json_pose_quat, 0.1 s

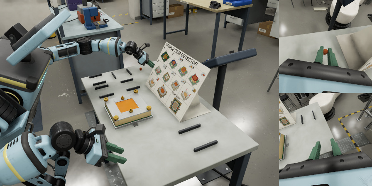R 524 -480 167, 76 9 -64, 12 -99 0, 34. L 787 357 65, 72 -12 -68, -16 -99 0, 15. Base. Camera 554 -1004 749, 7 84 -54, 99 -12 -5
{"right": {"position": [0.524, -0.480, 0.167], "rotation": [0.024, -0.904, -0.055, -0.423], "gripper": 0.034}, "left": {"position": [0.787, 0.357, 0.065], "rotation": [0.031, 0.914, -0.076, 0.397], "gripper": 0.015}, "base": [0.000, 0.000, 0.000]}

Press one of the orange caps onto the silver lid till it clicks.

{"right": {"position": [0.524, -0.480, 0.168]}, "left": {"position": [0.776, 0.356, 0.097], "rotation": [0.031, 0.914, -0.076, 0.396], "gripper": 0.000}}
